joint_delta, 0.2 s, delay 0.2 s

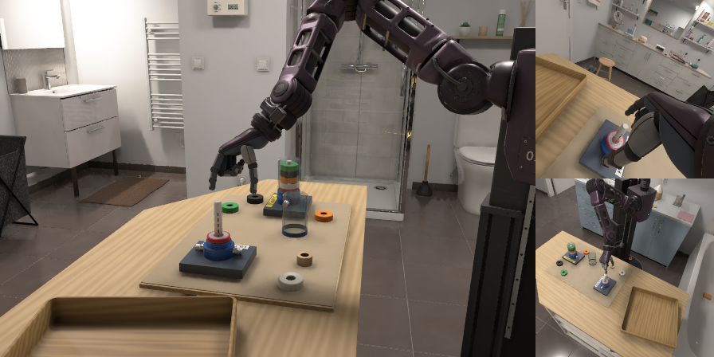R joints 8 129 -53 122 -145 29 -38, 330 -517 1006, 30 10 -95, 35 -94 1, 47, tips 12 -1 105, 12 80 106, 5 36 62, -8 34 56, -18 33 50. Torso joints 680. Base. Camera 1010 12 1282, -80 -53 -29, -55 83 0

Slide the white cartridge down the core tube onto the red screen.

R644421394523415462347501t500500500i500500500m500500500r500500499l500500500 B500500500
